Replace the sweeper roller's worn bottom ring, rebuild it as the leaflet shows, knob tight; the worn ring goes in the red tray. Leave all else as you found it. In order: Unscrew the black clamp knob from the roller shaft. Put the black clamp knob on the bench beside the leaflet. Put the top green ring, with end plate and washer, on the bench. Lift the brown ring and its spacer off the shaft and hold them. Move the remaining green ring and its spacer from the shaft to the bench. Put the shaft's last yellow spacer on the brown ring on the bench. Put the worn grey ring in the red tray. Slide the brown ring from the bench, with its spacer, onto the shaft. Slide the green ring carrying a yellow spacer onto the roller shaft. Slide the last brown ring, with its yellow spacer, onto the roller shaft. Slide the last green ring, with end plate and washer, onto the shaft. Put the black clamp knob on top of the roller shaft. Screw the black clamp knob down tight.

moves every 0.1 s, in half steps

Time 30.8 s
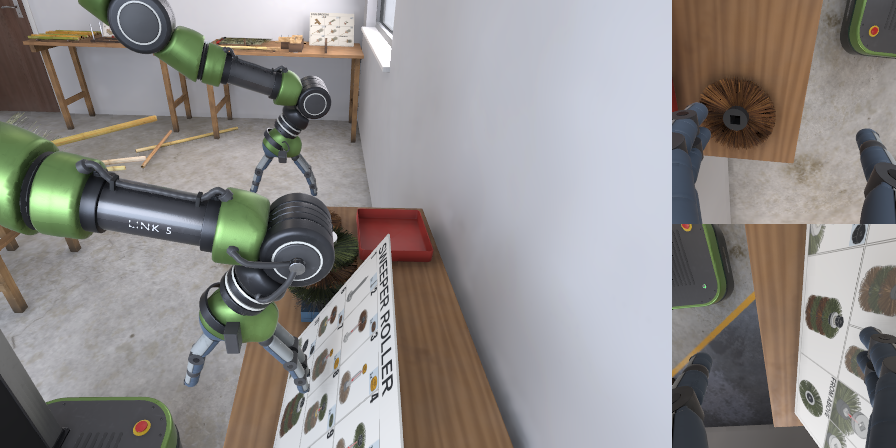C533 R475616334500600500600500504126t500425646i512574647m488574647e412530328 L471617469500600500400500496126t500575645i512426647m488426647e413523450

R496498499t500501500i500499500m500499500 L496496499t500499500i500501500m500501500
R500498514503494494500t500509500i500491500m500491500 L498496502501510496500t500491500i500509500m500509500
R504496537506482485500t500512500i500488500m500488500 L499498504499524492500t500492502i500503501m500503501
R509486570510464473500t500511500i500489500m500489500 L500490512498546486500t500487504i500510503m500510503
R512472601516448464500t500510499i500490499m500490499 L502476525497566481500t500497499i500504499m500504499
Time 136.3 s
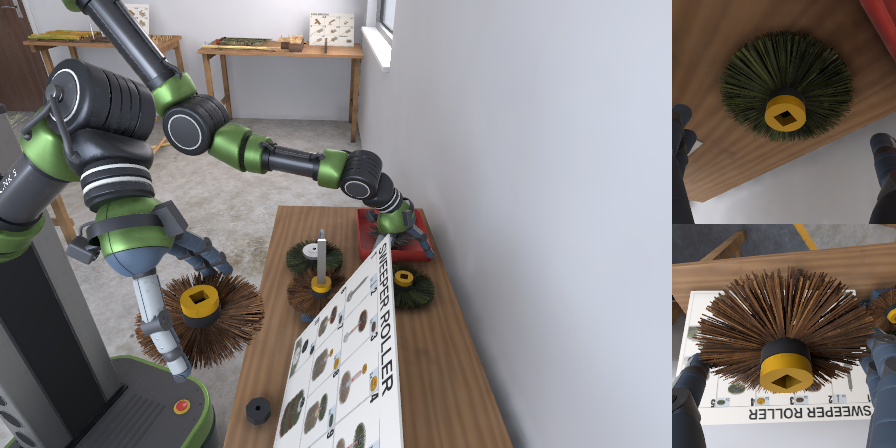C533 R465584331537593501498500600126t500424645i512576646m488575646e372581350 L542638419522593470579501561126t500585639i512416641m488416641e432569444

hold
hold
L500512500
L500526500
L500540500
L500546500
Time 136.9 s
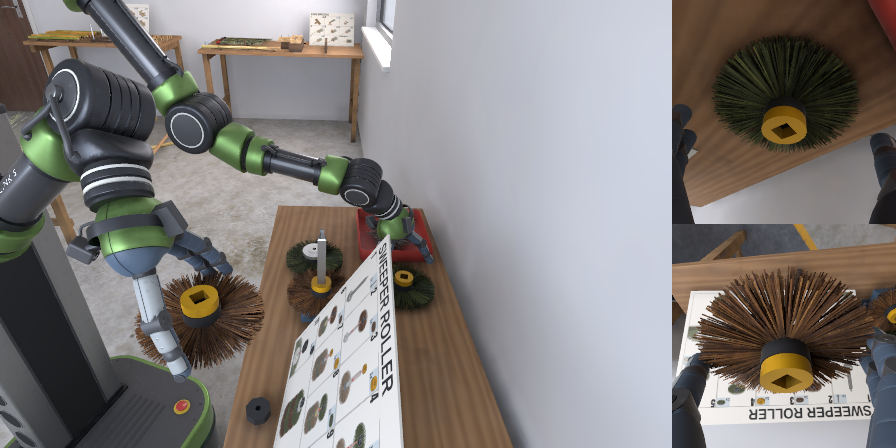C533 R465584331537593501498500600126t500424645i512576646m488575646e372581350 L542643419522593470580501561126t500585639i512416641m488416641e434568444

L498542500
L498532500t500496503i500507504m500503502
L496518501t500488506i500515506m500510506
L498508500t500488506m500510506
Lt500488503i500512502m500511504
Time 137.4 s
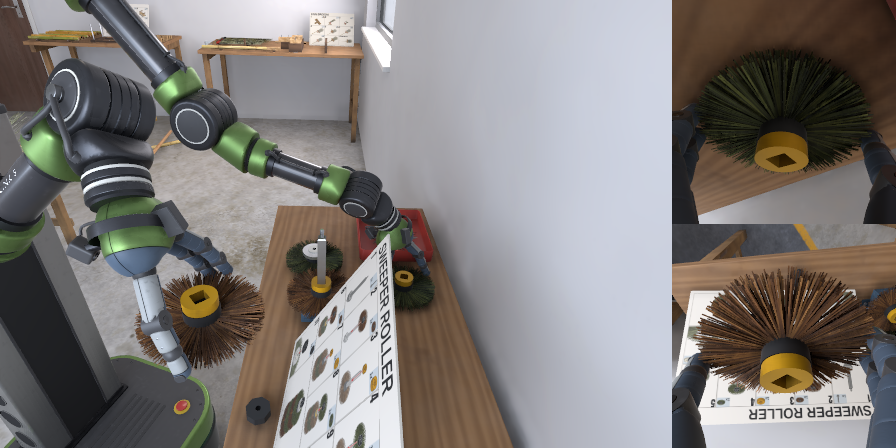C533 R465584331537593501498500600126t500424645i512576646m488575646e372581350 L542648419522593470580501561126t500577644i512425645m488424645e436566443

Lt500503499i500503502m500511502
Lt500491503i500508503m500503501
Lt500483506i500513505m500506503
L498500500502500498500t500474508i500518506m500508504
Lt500478506i500519505m500513504
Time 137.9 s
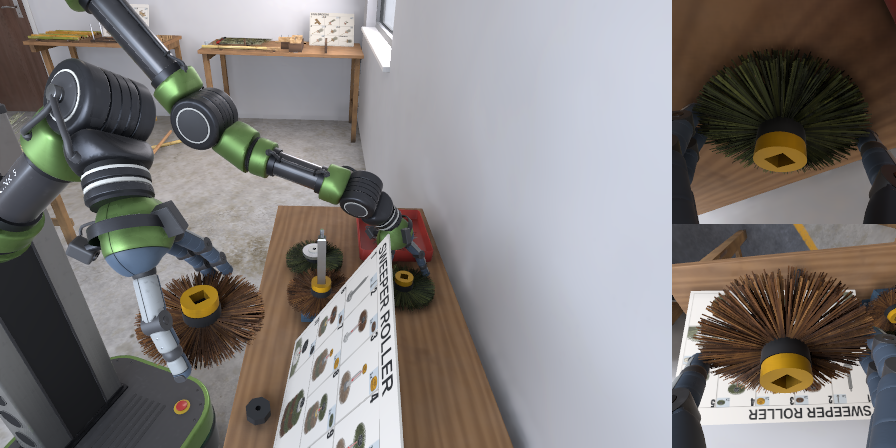C533 R465584331537593501498500600126t500424645i512576646m488575646e372581350 L543648419522593470580500561126t500573645i512424645m488424645e437565443

L496500499t500480506i500520506m500514505
Lt500482505i500521506m500515505
hold
L496498499
L496484499
L496466499
L498436500500496498500
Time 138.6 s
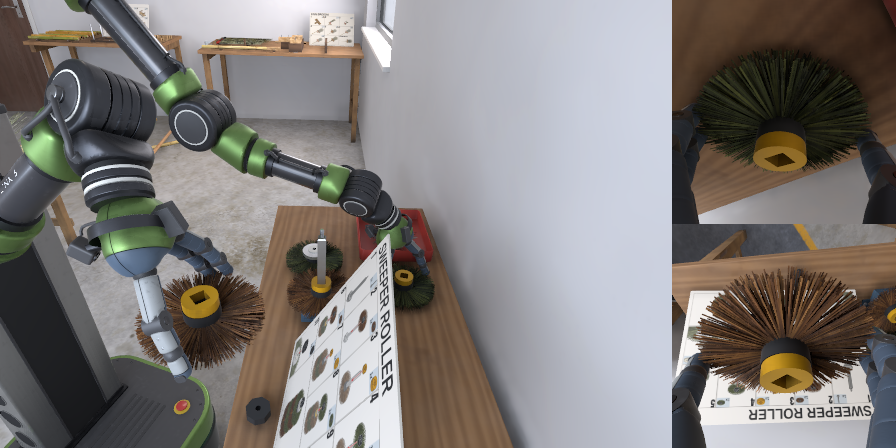C533 R465585331537593501498500600126t500424645i512576646m488575646e372581350 L542646419522593470579500561126t500574645i512425645m488424645e435567443

L496412501500494500500
L489392498500492500500
L482380494500490500500
L469378488500490500500
L455380483500490500500
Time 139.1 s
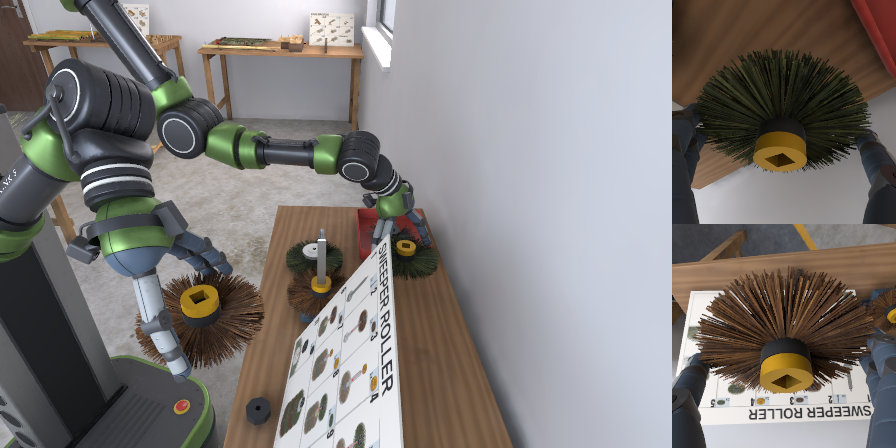C533 R465584332537593501498500600126t500424645i512576646m488575646e372581350 L540624419525593472576500566126t500574645i512425645m488424645e428571444

L442388480500490500500
L429394474500488502500
L420402472500488502500
L413410467500488502500
L405420467500490502500
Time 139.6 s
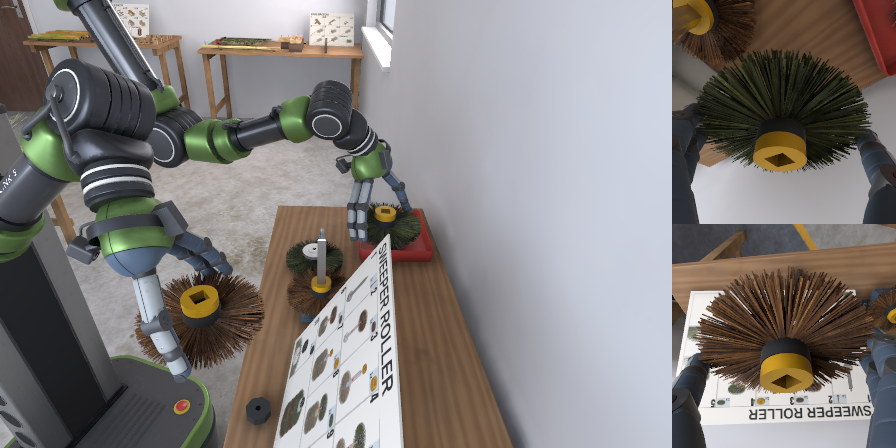C533 R465584331537593501498500600126t500424645i512576646m488575646e372581350 L525602413527593474570500572126t500574645i512425645m488424645e419576442

L400428464500490500500
L394442461500490500500
L393458459500490502500
L405482465498490502500
L422506472500492502500
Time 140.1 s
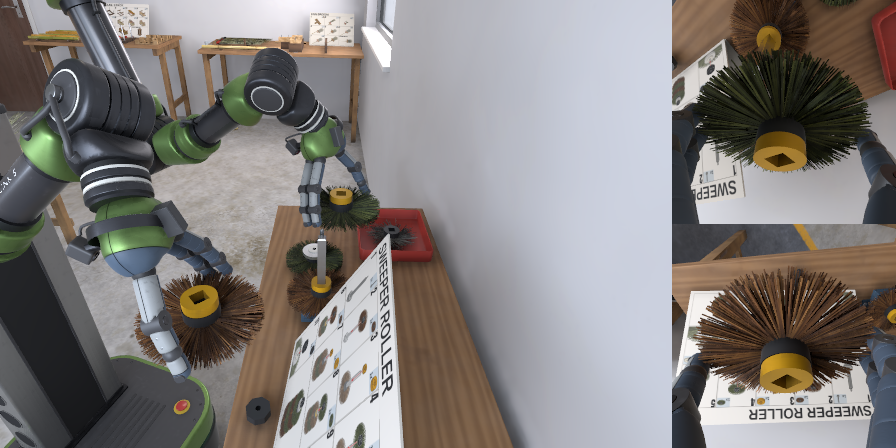C533 R465584331537593501498500600126t500424645i512576646m488575646e372581350 L503590405529593476564500577126t500574645i512425645m488424645e409580441

L450524484
L474526491500496502500
L489518498
L496510499
hold
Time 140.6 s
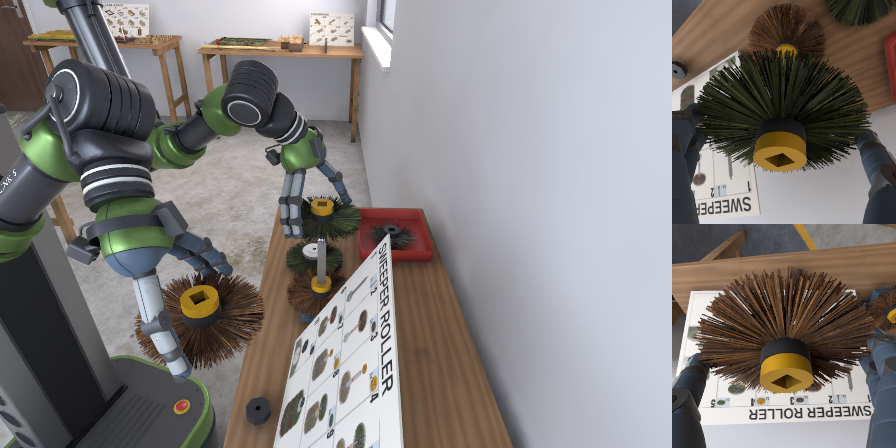C533 R465584331537593501498500600126t500424645i512576646m488575646e372581350 L497594403529593477561500579126t500574645i512425645m488424645e403581442

hold
hold
L498510500498500498500
L498522502497500497500
L498534502
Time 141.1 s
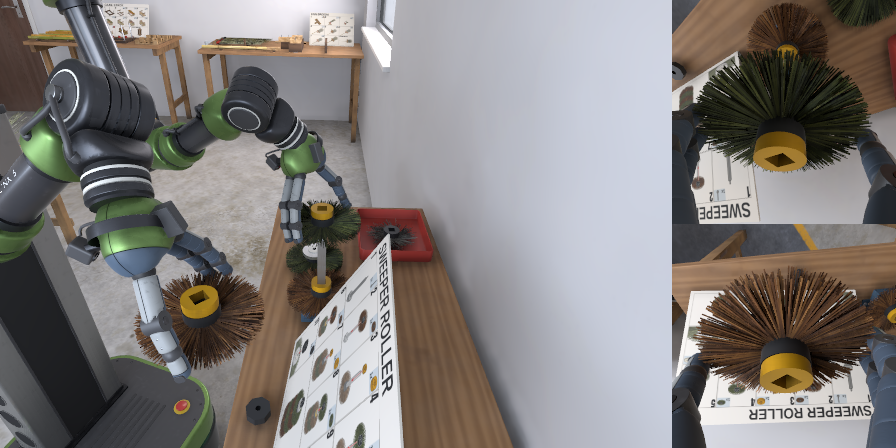C533 R465584331537593501498500600126t500424645i512576646m488575646e372581350 L497597403530592476561500579126t500574645i512425645m488424645e402582442

L498536502
L498540500
L498540500
L498540500
L498540500500500498500t500483505i500522506m500515505
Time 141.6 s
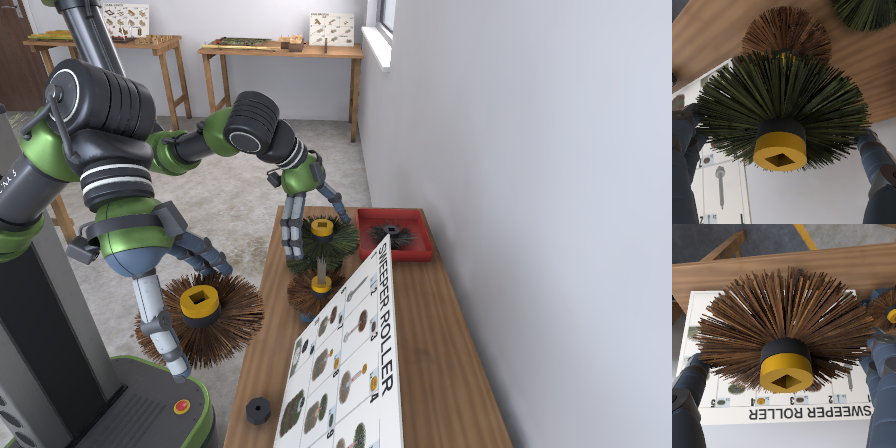C533 R465584331537593501498500600126t500424645i512576646m488575646e372581350 L497606403530592476561500579126t500574645i512425645m488424645e399583444

L498542500
L498548500
L498562500
L498574500
L498578500
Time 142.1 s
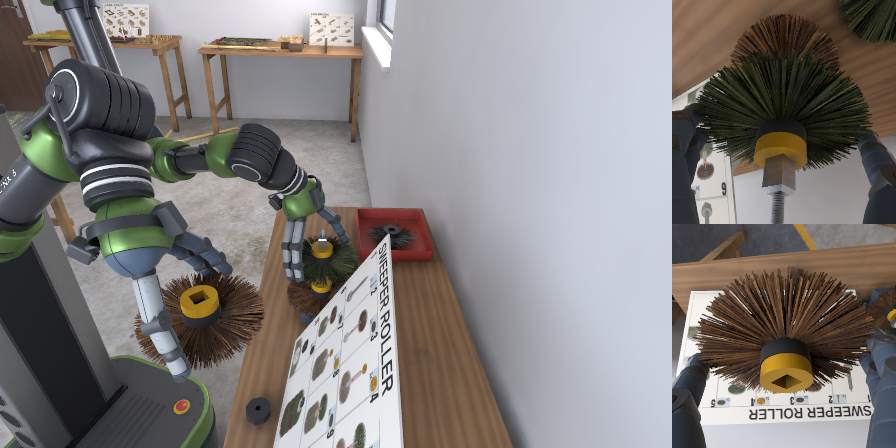C533 R465584331537593501498500600126t500424645i512576646m488575646e372581350 L497619403531592476561500579126t500574645i512425645m488425645e396583446

L498572500
L498554500
L498534500
L498516500
L498508500t500487504i500516505m500511504
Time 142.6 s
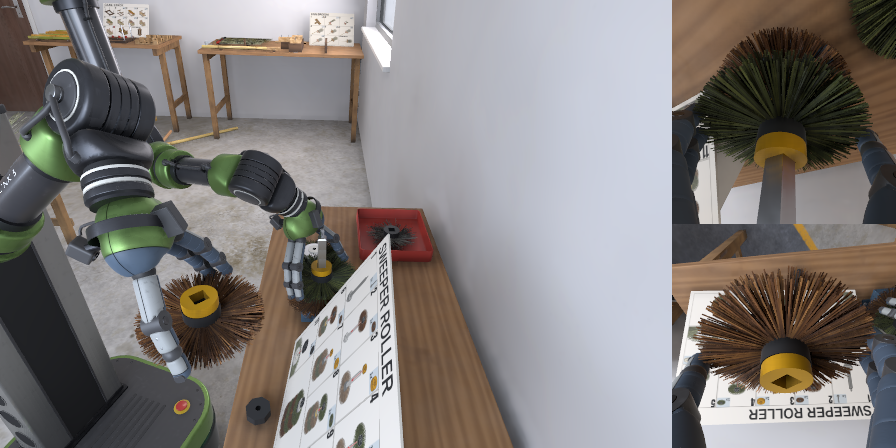C533 R465584331537593501498500600126t500424645i512576646m488575646e372581350 L497629403531592476561500579126t500574645i512425645m488425645e395584447

Lt500496502i500505502m500504502
L500500500t500501500i500499500m500499500
Lt500502500i500498500m500498499
Lt500502499i500497499m500497498
Lt500503499i500496498m500496498
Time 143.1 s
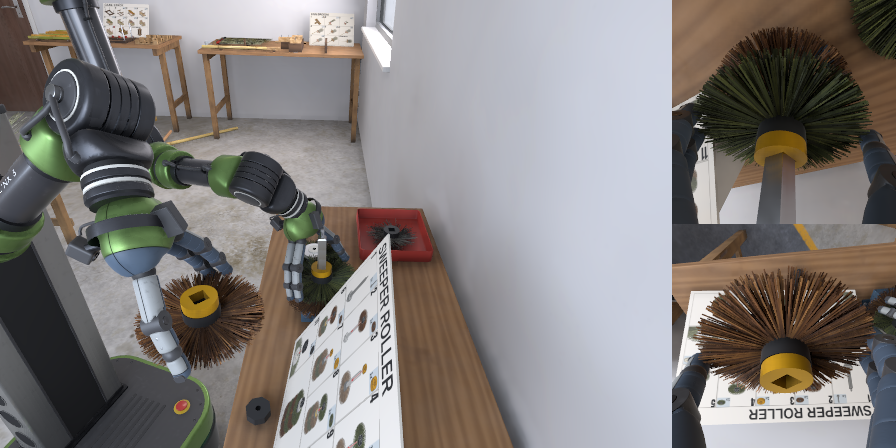C533 R465584331537593501498500600126t500424645i512576646m488575646e372581350 L497630403531592476561500579126t500577644i512422644m488422644e395584447

Lt500508495i500492495m500493495
Lt500507496i500494496m500495497
Lt500504497i500497498
R498496502 L497498503m500499500
R503490512500496500500 L491486506i500501500
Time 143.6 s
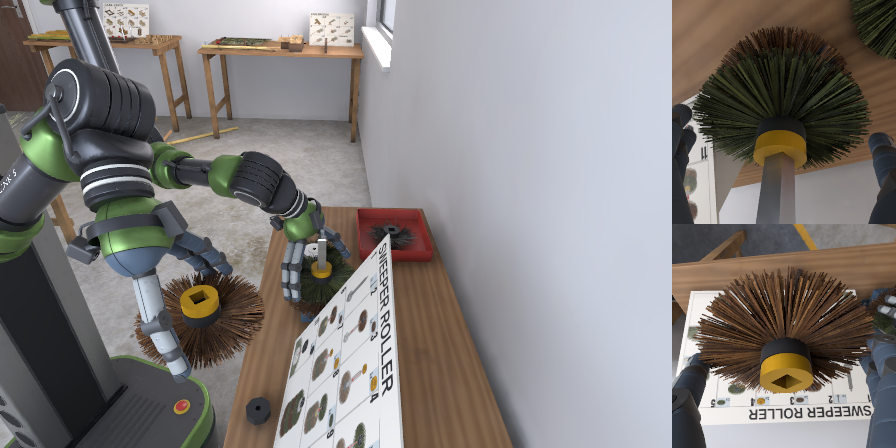C533 R465584332537593501498500600126t500424645i512576646m488575646e372581350 L497630403531592476561500579126t500584640i512416641m488416641e395584447

R510482527500488500500 L484474512t500501500i500500499
R521480553500480500500 L478460523i500499500
R532482575500472500500 L475458538i500499500
R541490596500466500500 L477464566500504502500
R548496608500462500500 L483478592500506502500
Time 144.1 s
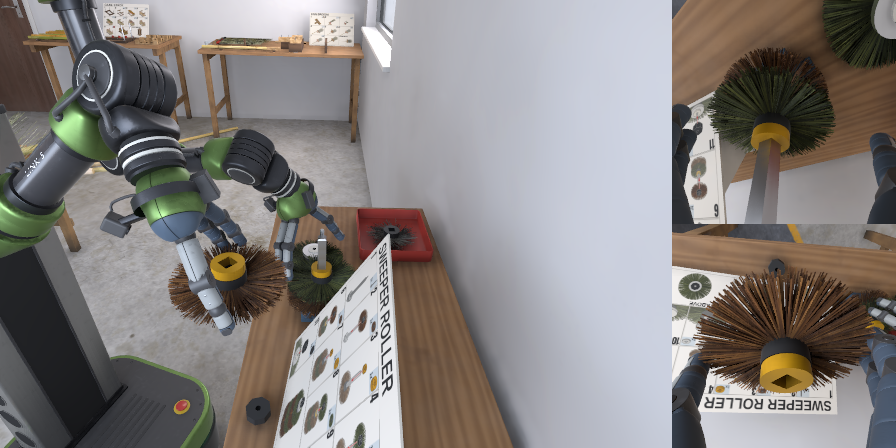C533 R472581346536593507480500598126t500424645i512576646m488575646e377580353 L493622411530592476562500578126t500585640i512416641m488416641e390585450

R551504614502460500500 L487498611500506502500
R551508616502460500500 L489514619502506500500
R551512614502460498500 L493534618502506500500
R549514614502460498500 L495548610502508500500
R549516612502460498500 L496558587
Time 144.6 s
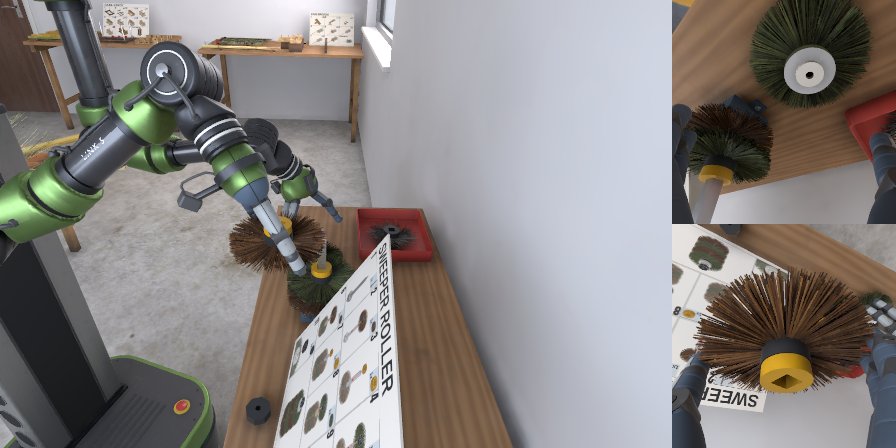C533 R483584371532593518451500587126t500424645i512576646m488575646e383577359 L491628436528592475566500575126t500585640i512416641m488416641e381585456

R551518612502460500500 L495562562502506500500
R550524610500460500500t500519506i500485505 L497552533
R550528608500460500500 L497540517
R544532599502464498500 L497522505500500500500
R537532586502468498500
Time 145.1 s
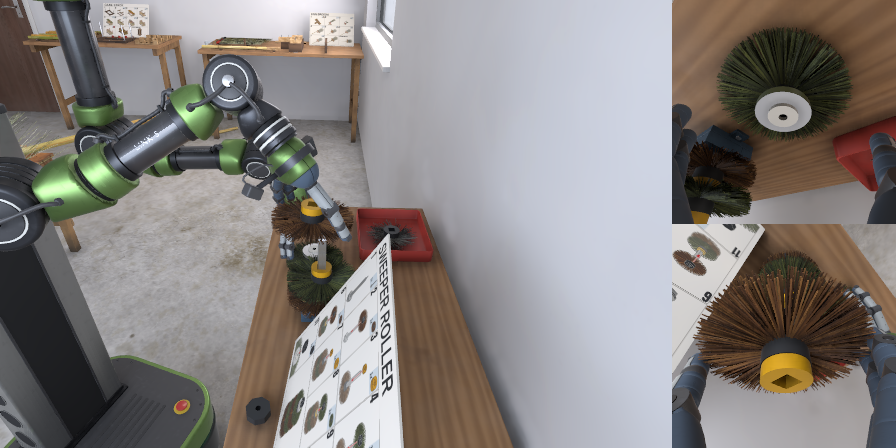C533 R494590395525593526428500569126t500424645i512576646m488575646e391572367 L491637443528593474568500573126t500585640i512416641m488416641e378585456

R525532560502476498500
R516526537502482498500
R507518515502490500500
R501508504
hold
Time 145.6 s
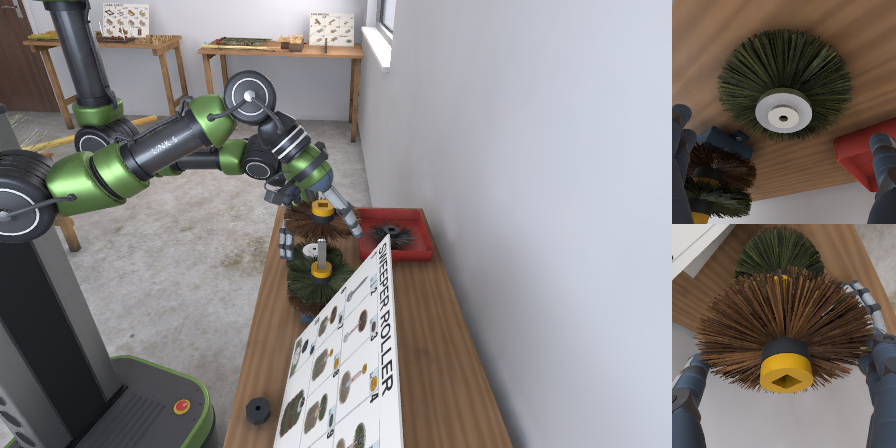C533 R497595402522593530421500561126t500424645i512576646m488575646e393570369 L491638443528593474568500573126t500585640i512416641m488416641e378585456

hold
hold
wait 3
R497496497 L499498496
hold
hold
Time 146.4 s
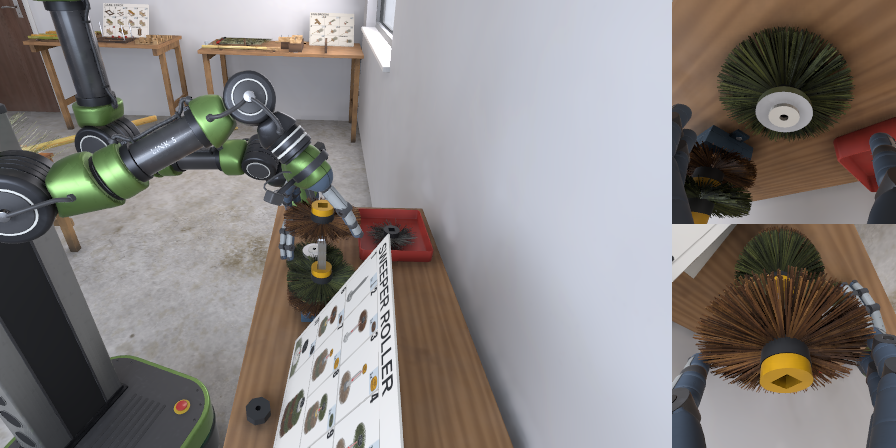C533 R497595402523593530421500561126t500424645i512576646m488575646e393570369 L491638442528593474568500573126t500585640i512416641m488416641e378585456

hold
R497512497502500498500 L498512500
R497526497503500495500 L496526501
R495540497503500495500 L496542501
R495542497 L496546499
R498542498502500498500 L498542498
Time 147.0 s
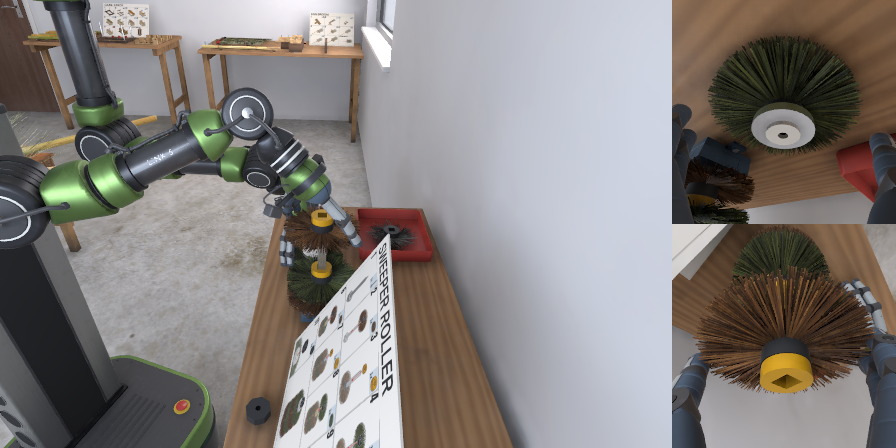C533 R497601402524592531421500561126t500424645i512576646m488575646e391572367 L491644443527593474568500573126t500585640i512416641m488416641e378585456

R498544498 L498532498t500494503i500506503m500506503
R498544498 L498518500t500486506i500513506m500514506
R498544498 L498508500i500513505m500513505
R498552498 Lt500490503i500510503m500510503
R498558498 L498500498t500494502i500506502m500506502
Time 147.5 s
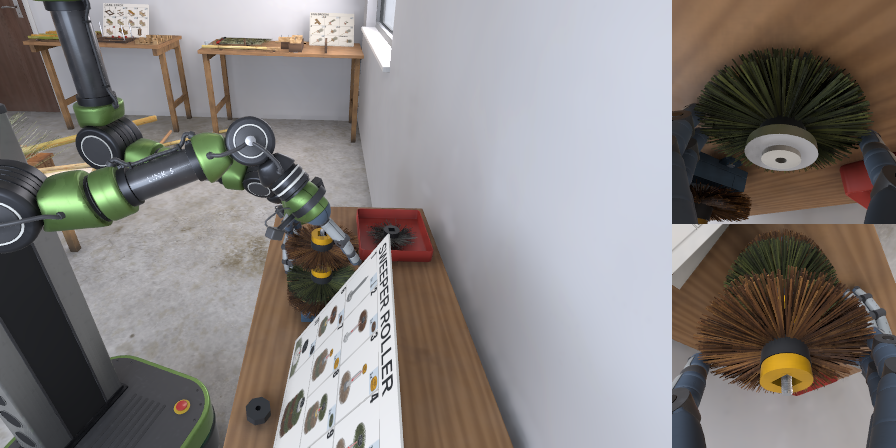C533 R497611402525592531421500561126t500424645i512576646m488575646e389573367 L491648443528593474568500573126t500576644i512425645m488425645e379585456

R498552498 Lt500487505i500510504m500511504
R498538498 Lt500480506i500515505m500516505
R496522499 Lt500477507i500518506m500518506
Rt500514505i500489504m500488504 Lt500478506
R498504498t500505502i500496502m500496502
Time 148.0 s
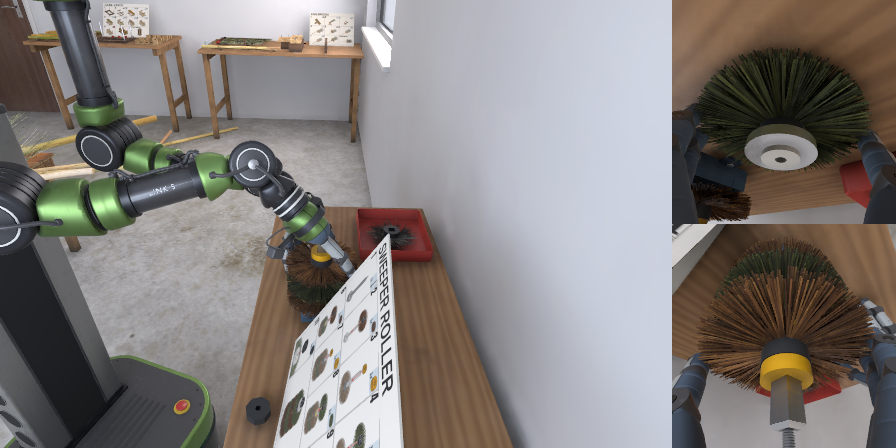C533 R497619402525592531421501561126t500424645i512576646m488575646e388574366 L491648443528593474568500573126t500574645i512426645m488425645e379585456

Rt500499500i500501500m500501500
Rt500498500i500502499m500502499
R498498498t500497499i500502498m500503498
Rt500497498i500504497m500504497
Rt500494496i500507496m500506496
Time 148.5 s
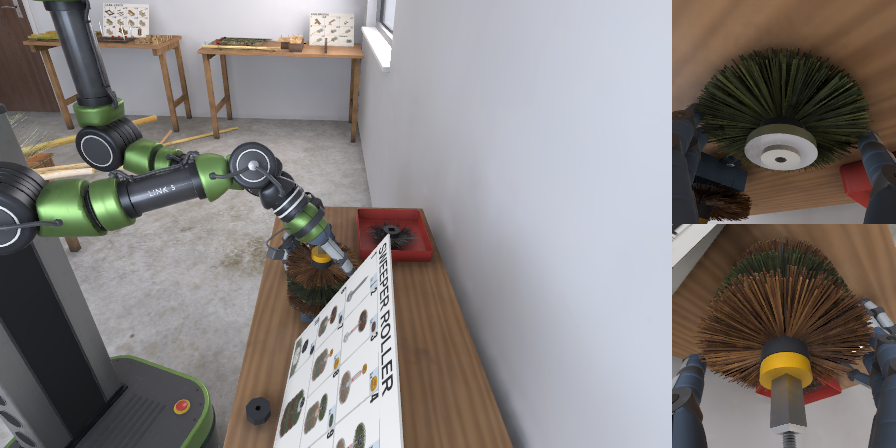C533 R497620402525592531421501561126t500420643i512579644m488579644e388574366 L491648443528593474568500573126t500574645i512426646m488425646e379585456

Ri500505497
Rm500503498
R498498498t500499499 L498498498
R492486493 L498484498
R487470486t500507504i500495503m500495503 L498464498
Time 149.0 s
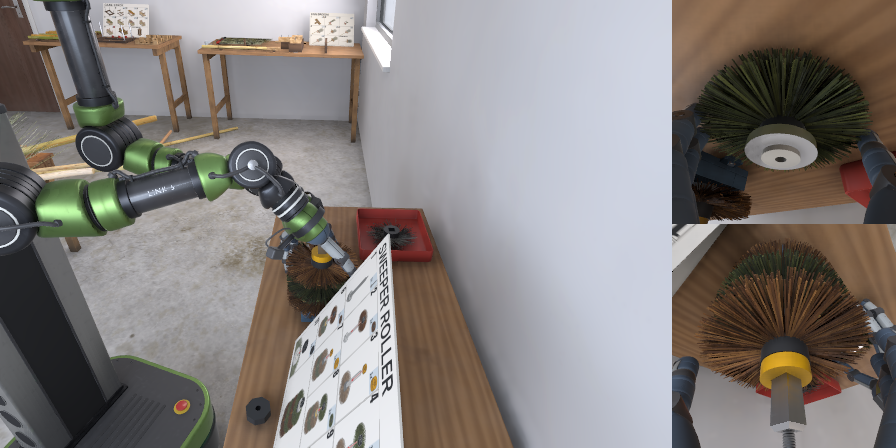C533 R497619401525592531421501561126t500416640i512583641m488583641e388574366 L491647443528593474568500573126t500574645i512426646m488426646e379585456

R479448476498506502500t500513505i500487505m500488505 L500432498
R473432467497514507500m500488505 L498404498500498500500
R472430463496518509500t500510502i500490503m500490503 L498384498500496500500
R471442459494520511500t500513501i500489501m500489501 L497374497500494500500
R472468447492522512500t500513501i500486501m500487501 L499370488
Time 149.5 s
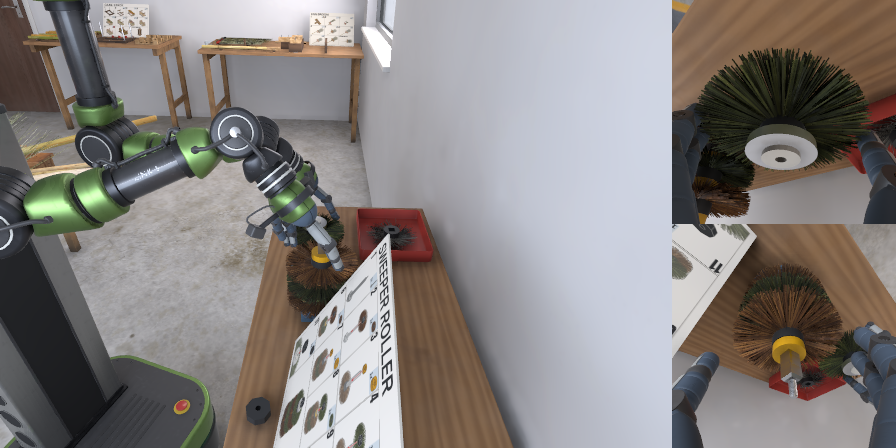C533 R491606394523594526428498570114t500435646i512566646m488566647e386575365 L491625442529593475566500575126t500574645i512426646m488426646e379585456

R470492429492526512500t500512500i500487500m500488500 L503370475500496500500
R466518409493530514500t500511500i500488500m500488500 L505376456500496502500
R463534395491534516500t500511500i500488500m500489500 L507384435500494502500
R462546391490536519500t500512500i500487500m500488500 L509398416
R464554389490536519500t500511500i500488500m500488500 L512412401500496500500
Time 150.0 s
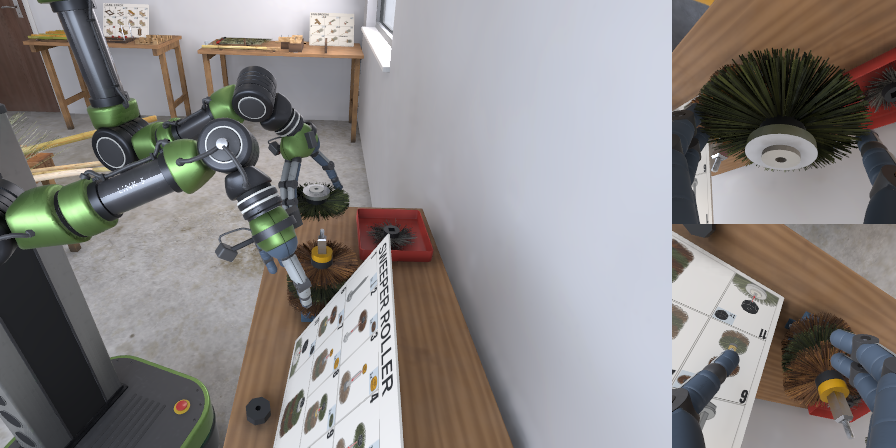C533 R484612373517597515447496585078t500452646i512547646m488548647e384576361 L493600431529593476563500578126t500574645i512426646m488426646e389585453

R465560393490536519500t500511500i500488500m500488500 L513430391500496500500
R467564395490536519500t500505500i500495500m500490500 L514444384500494500500
R468568398489538517500t500505500i500495500m500495500 L513466387
R469570402489536517500t500502500i500499500m500499500 L511486397500496500500
R473570414489534517500t500508499i500494500m500496500 L508506425
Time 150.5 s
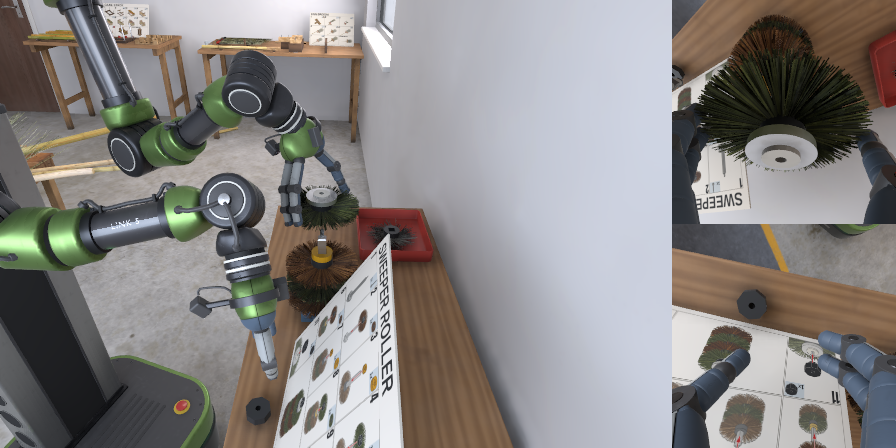C533 R478627350507600505473497596060t500461646i512538646m488538647e383577356 L496592407530593478560499580126t500574645i512426646m488426646e402582443

R476566427491530514500t500502500i500498500m500498500 L505518454498498500500
R483554450492524512500t500508499i500494499m500493499 L500516480
R489540470495516507500t500498500i500501500m500500499
R495522487t500498500i500501500m500501500
R497510495498504500500 L498498500
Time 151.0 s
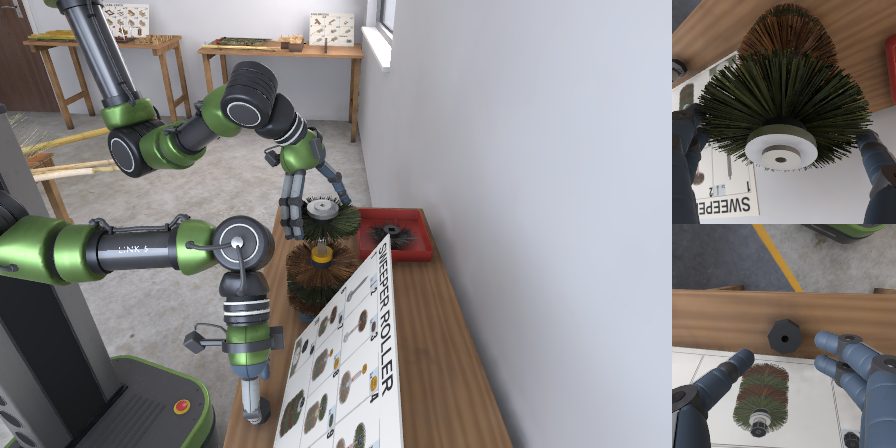C533 R475637341500600500487500599054t500464645i512535646m488535646e386576354 L497594403530593477560500580126t500574645i512426646m488426646e403581441

hold
hold
L498498500
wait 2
R498498502
L497498503
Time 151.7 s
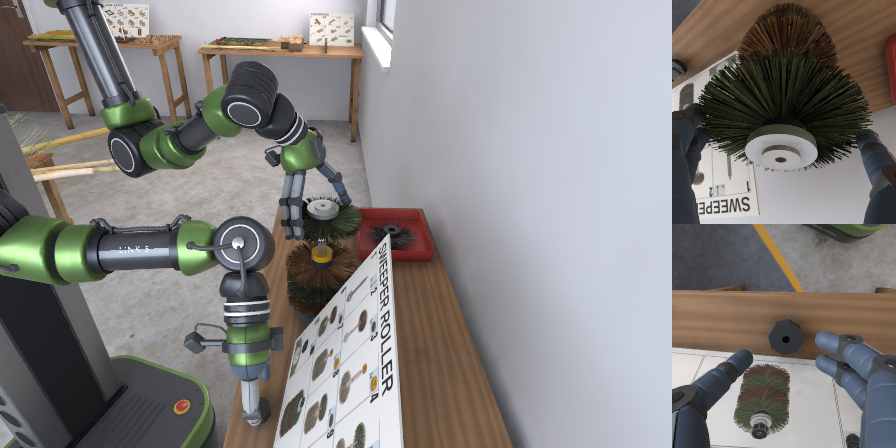C533 R475637341500600500488500599056t500463645i512536646m488536647e386576354 L497594403530593477560500580126t500574645i512426646m488426646e404581441

R498498502
hold
L498498500
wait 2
R498510500500488500500 L496508501500502498500t500480506i500515505
R498522500500478500500 L496518501497502497500t500481505i500515504m500517504
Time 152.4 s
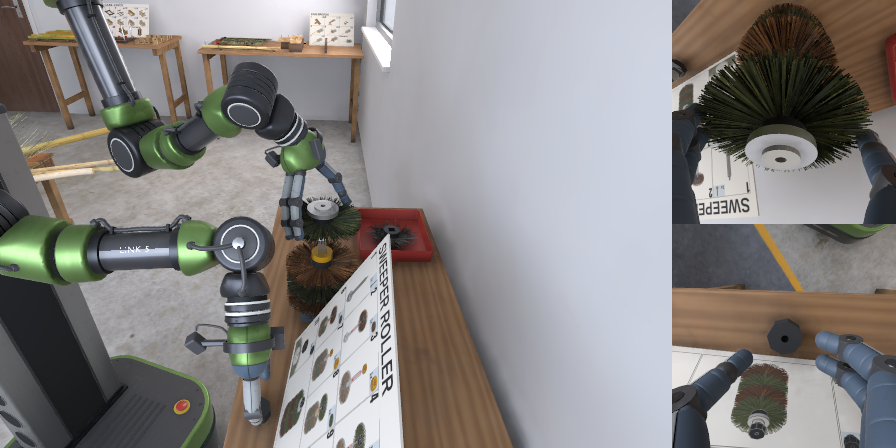C533 R475638341500600500484500599056t500463645i512536646m488536647e386576354 L497595403530593477560500580126t500574645i512425646m488426646e403581442

R496536501500476500500 L496528501t500482505i500514504m500516504
R496542501500482500500 L496528501498502498500t500483505
R496542499 L496528501m500515505
R498532498t500504500i500496500m500496500 L496530501i500513504
R498518498t500512500i500488500m500488500 L498530500t500484505
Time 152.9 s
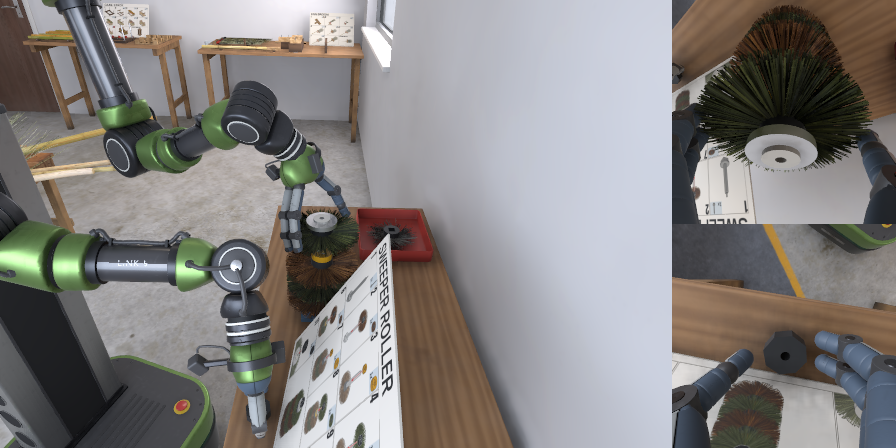C533 R475646341500600500474500597052t500465645i512534646m488534647e385576354 L496602403530592476561501579126t500574645i512425645m488425646e400583444

R498508500t500512500m500488500 L498530500
Rt500512500i500488500m500488500 L498528500
Rt500503500i500498500m500498500 L498528500
Rt500506498i500496499m500496499 L498524500
R498500500t500510496i500493497m500493497 L498520500
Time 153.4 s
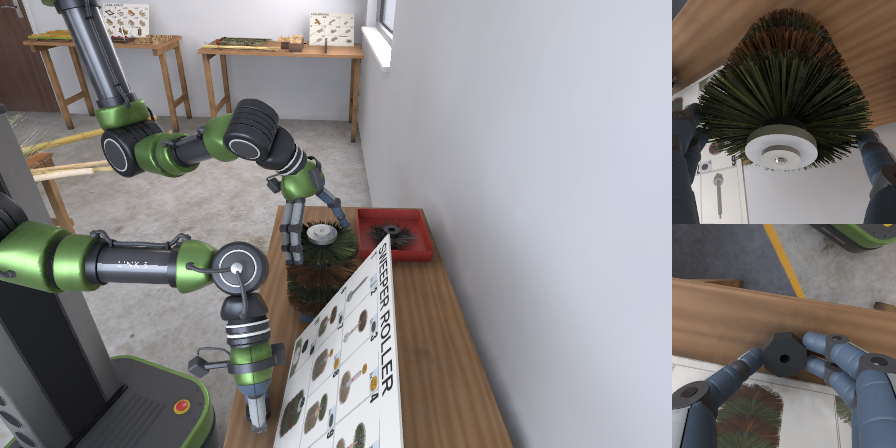C533 R475647341500600500474500597032t500475645i512525647m488525647e385576354 L497609403530592476561501579126t500575645i512425645m488425646e398583445

Rt500511496i500491497m500491497 L498512500
Rt500511497i500490498m500490498 L498506500t500488504i500509503m500511503
L498502500t500496501i500503501m500504501
Rm500491498 Lt500501500i500499500m500499500
Lt500502500i500498500m500498500
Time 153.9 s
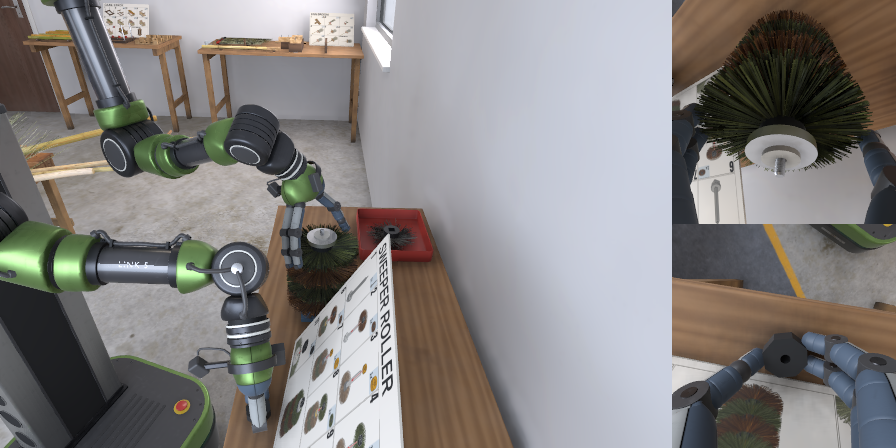C533 R475647341500600500474500597031t500476645i512524646m488524647e385576354 L497610403531592476561501579126t500576644i512424645m488424645e397583445

Lt500503500i500497499m500497499
Lt500504499i500496498m500496498
Lt500508496i500493496m500493496
Lt500506496i500495497m500495497
hold
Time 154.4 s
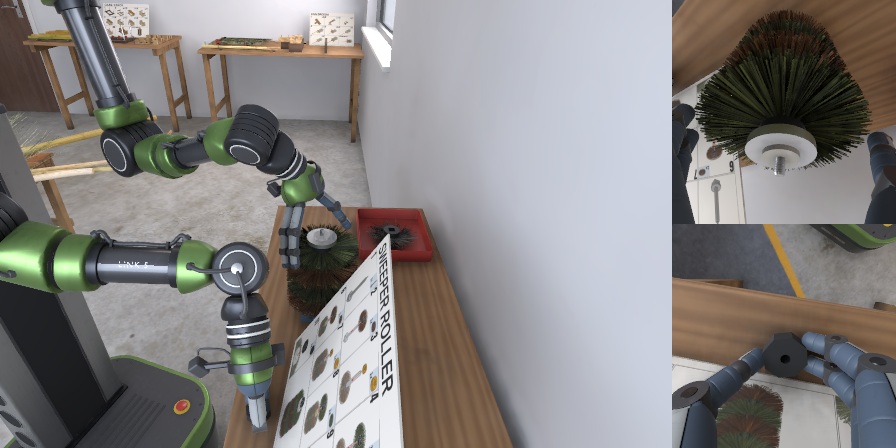C533 R475647341500600500474500597031t500476645i512524647m488524647e385576354 L497610403531592476561501579126t500584641i512417642m488417642e397583445

Lt500501499
R498496500 L496498501
R498482500500496500500 L491486504
R498464502500492500500 L486472511
R503440514500480500500 L482458522t500499500
R508424527500468500500 L485452536
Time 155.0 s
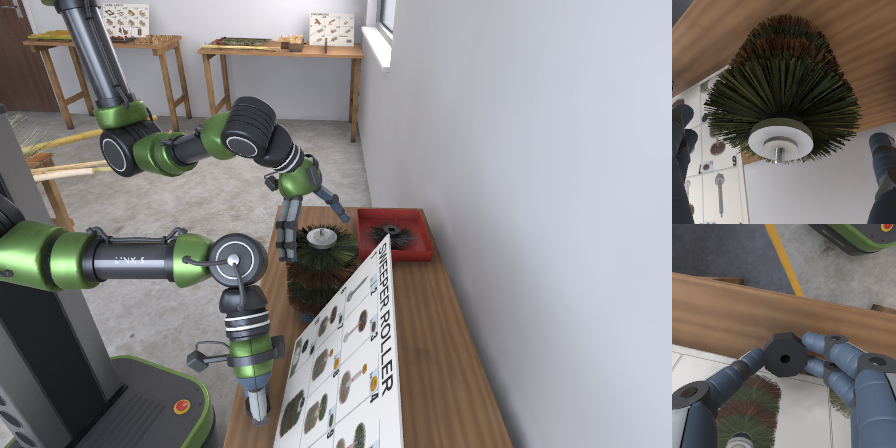C533 R475642342500600500470500595031t500476645i512524647m488524647e384577354 L495607405531592475561501579126t500584640i512417641m488417641e397583446

R515418542500458500500 L495452560
R517420552500456500500 L507452582
R519424559500454500500 L520454602
R521426561500454500500 L528456613502502500500
R522428565500454500500 L531460618
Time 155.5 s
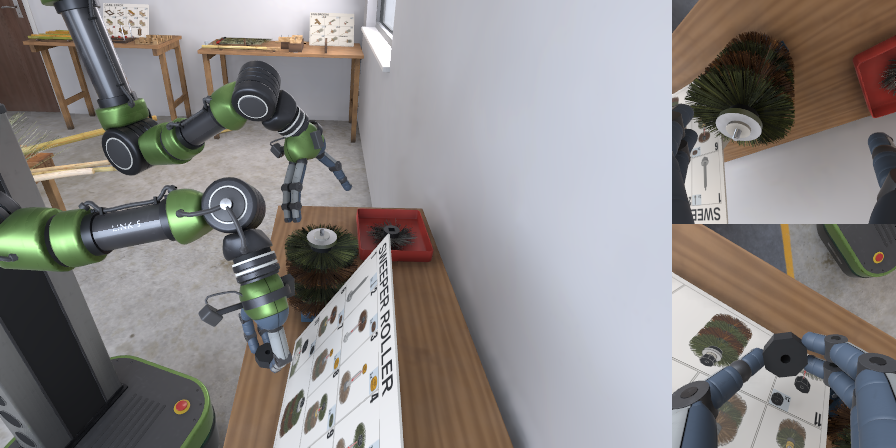C533 R479625353500600500440500580030t500476645i512524647m488523646e383577356 L497596422530592475562501579126t500584640i512417641m488417641e397584449

R524430566502456500500 L531464618
R523432569502456500500 L531466618502500502500
R523436569502454500500t500506498i500492497m500497499 L533466618
R523436571500454500500i500491497m500499499 L536468619
R525438570500454500500m500499500 L538472619502500500500
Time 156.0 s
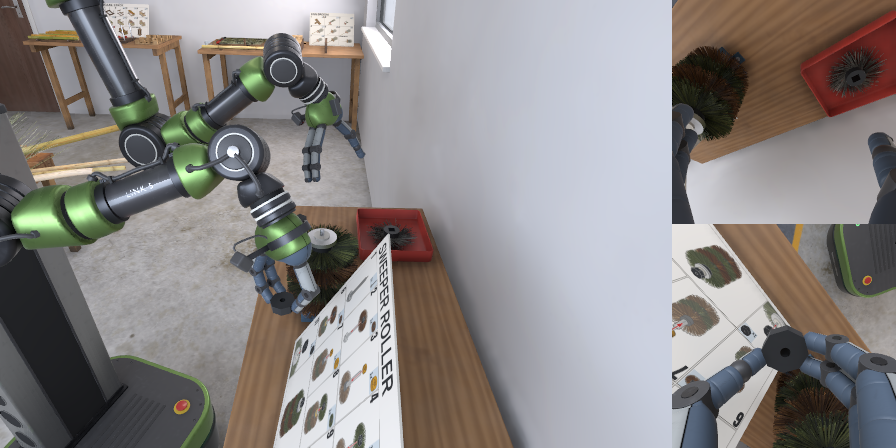C533 R485610368500600500417500555029t500477645i512525647m488520646e388574360 L505589449529593476562501578126t500584640i512417641m488417641e404582454

R526440572500454500500m500499500 L538474619
R526442572502454500500 L535476615
R524444575502454500500 L530480604502500500500
R525446577502456500500 L527484588
R527450578502456500500 L520490563
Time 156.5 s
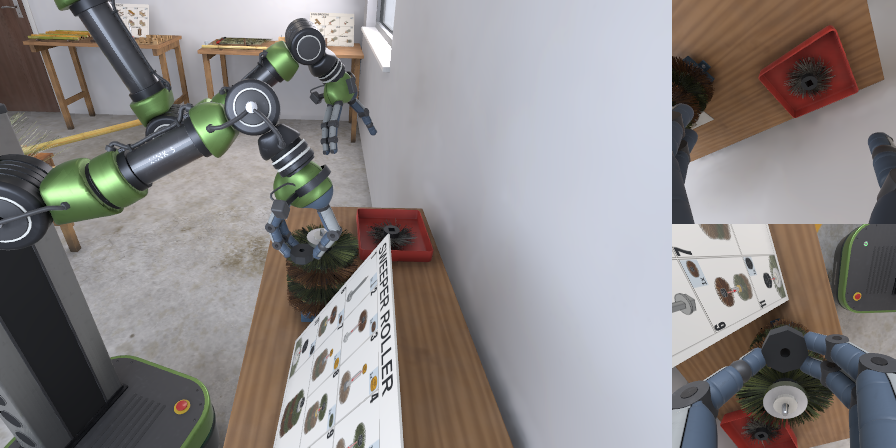C533 R491598385500600500403500523029t500477645i512525647m488521646e395570366 L513585473529593476563501578126t500584640i512417641m488417641e414579461

R527454578502456500500t500507498i500490497 L511494541
R527468578502456500500m500498499 L504496520
R524482573500460498500
R518502554500468498500t500508498 L498498500
R509514531502478498500i500489497m500498500
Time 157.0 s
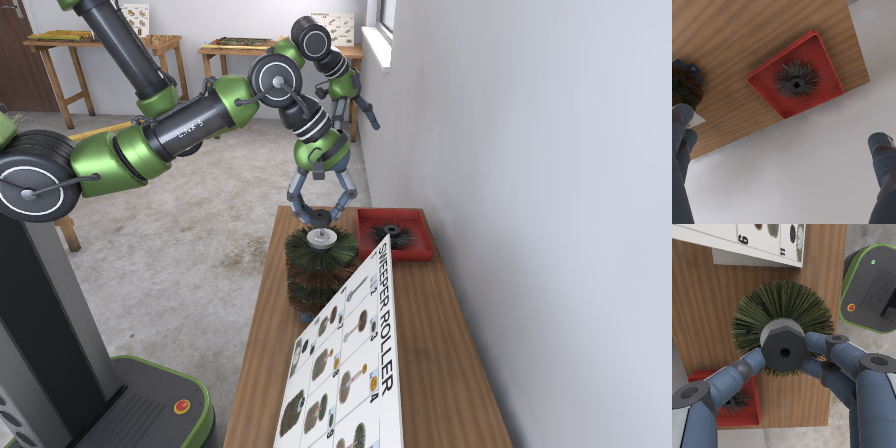C533 R497592401500600499400500492029t500477645i512525646m488520645e402563372 L515584479529593476562500578126t500584640i512417641m488417641e416578463

R502516510502488500500t500510498i500488497m500497500
hold
R498500498
Rt500509497i500488496
hold
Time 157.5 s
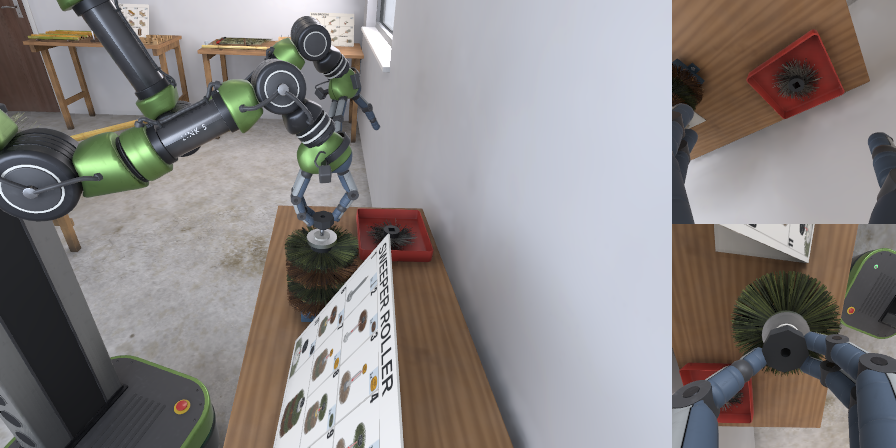C533 R498595403500600500401500487028t500477645i512525647m488520646e402563372 L515584479529593477562500578126t500584640i512417641m488417641e415578463

hold
hold
R495498497 L497496497
hold
hold
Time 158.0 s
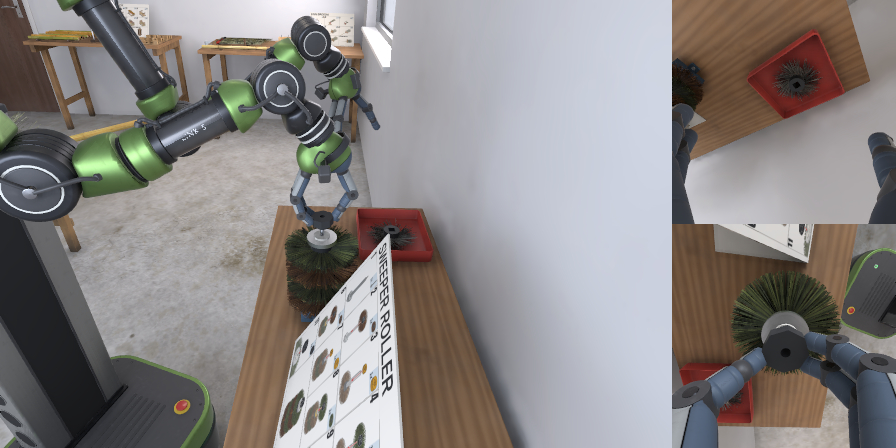C533 R498595402500600500401500487028t500477645i512525646m488520646e402563372 L515584478529593477562500578126t500584640i512417641m488417641e416578463

hold
R497504503498500502500
R497508507497500505500
R497512507
R498514502
R498516500
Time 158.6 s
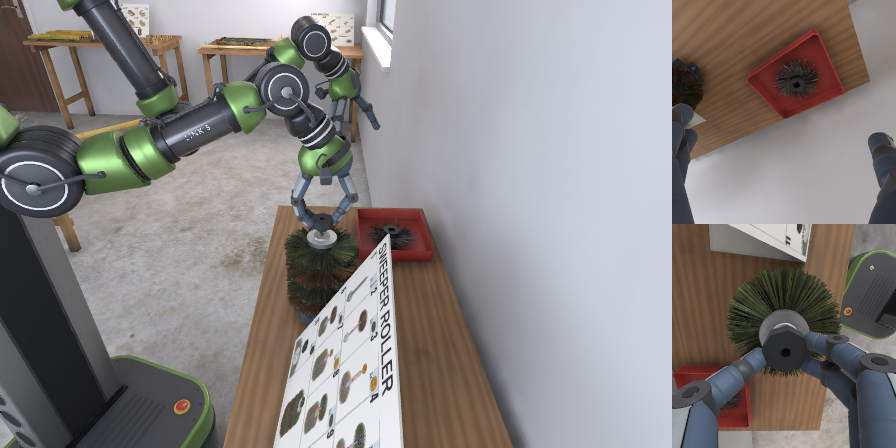C533 R498597403498600499401498487028t500477645i512525646m488520646e403562373 L515584478529593477562500578126t500584640i512417641m488417641e416578463

R498514498
R496508499
hold
R498500498
hold
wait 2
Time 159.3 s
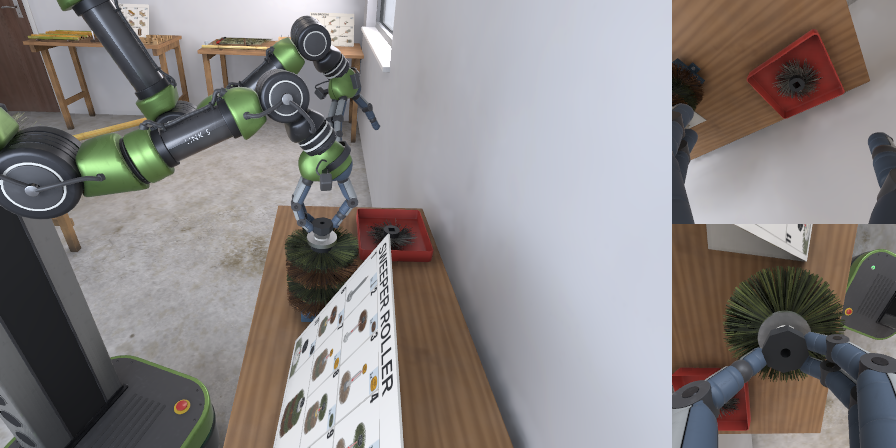C533 R498599404498600499401498487028t500477645i512525646m488520646e402563373 L515584478529593477562500578126t500584640i512417641m488417641e416578463

R500500498500546500500t500511497i500485496m500495499
R501500496500592500500t500516494i500481494m500491497
R503500495498626500500t500517494m500490497
R503500493498636500500t500518494i500480494m500490497
R501500494498638500500t500516495i500481494m500492498
